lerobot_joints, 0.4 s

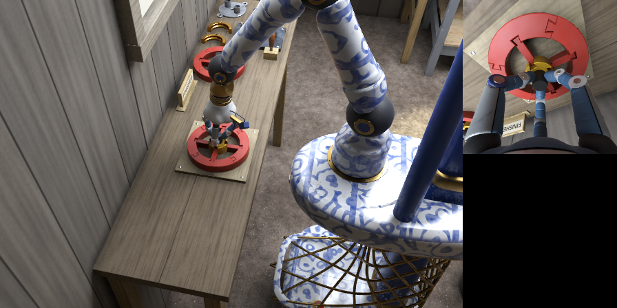R joints 13 22 10 124 -8 29 -28, 454 -29 65, 9 -1 -100, 86 51 8, 19, tips 0 -16 143, 14 9 145, -16 11 144. Torso joints 523. Base. Camera 173 880 1047, 17 -65 -74, -97 -24 -2
{"j1.pos": 13.0, "j2.pos": 22.1, "j3.pos": 10.0, "j4.pos": 123.7, "j5.pos": -7.5, "j6.pos": 29.5, "j7.pos": -27.8, "grip.pos": 13, "thumb_x.pos": 0.0, "thumb_y.pos": -16.5, "thumb_z.pos": 143.5, "index_x.pos": 14.1, "index_y.pos": 8.9, "index_z.pos": 144.6, "middle_x.pos": -15.8, "middle_y.pos": 10.8, "middle_z.pos": 144.3, "t1.pos": 523.0, "forward.pos": 0.0, "left.pos": 0.0, "turn_left.pos": 0.0}

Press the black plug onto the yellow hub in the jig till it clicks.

{"j1.pos": 12.2, "j2.pos": 22.7, "j3.pos": 9.4, "j4.pos": 124.2, "j5.pos": -8.3, "j6.pos": 28.1, "j7.pos": -26.9, "grip.pos": 31, "thumb_x.pos": 0.0, "thumb_y.pos": 21.2, "thumb_z.pos": 113.4, "index_x.pos": -31.2, "index_y.pos": -17.9, "index_z.pos": 90.3, "middle_x.pos": 29.0, "middle_y.pos": -16.7, "middle_z.pos": 92.9, "t1.pos": 523.1, "forward.pos": 0.0, "left.pos": 0.1, "turn_left.pos": 0.0}
